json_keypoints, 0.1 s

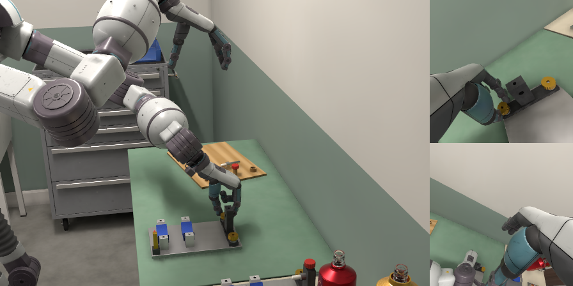R 700 -123 523, 0 0 -100, 100 0 0, 119, tips 21 -14 152, 30 130 154, 6 130 155. L 771 -108 50, 0 1 -100, -99 -15 0, 0, tips 6 -44 153, 38 -72 155, 9 -55 88. Camera 699 -1644 892, 3 93 -37, 100 -3 -2
{"right": {"points": [700.4, -123.0, 642.8, 630.5, -122.7, 523.0, 769.5, -122.8, 522.6], "thumb": [21.3, -13.6, 151.9], "index": [29.9, 129.6, 153.6], "middle": [5.7, 130.3, 154.5]}, "left": {"points": [770.9, -108.8, 170.1, 761.2, -109.4, 50.1, 781.0, -106.4, 50.1], "thumb": [6.2, -43.7, 153.0], "index": [37.6, -72.0, 155.1], "middle": [9.1, -55.0, 87.6]}}

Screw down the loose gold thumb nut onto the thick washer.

{"right": {"points": [700.7, -122.8, 642.8, 630.8, -122.5, 523.0, 769.8, -122.7, 522.6]}, "left": {"points": [771.3, -108.0, 169.2, 761.5, -108.5, 49.2, 781.3, -105.5, 49.3], "thumb": [1.2, -42.7, 153.0], "index": [42.6, -73.0, 155.1], "middle": [9.1, -55.0, 86.8]}}
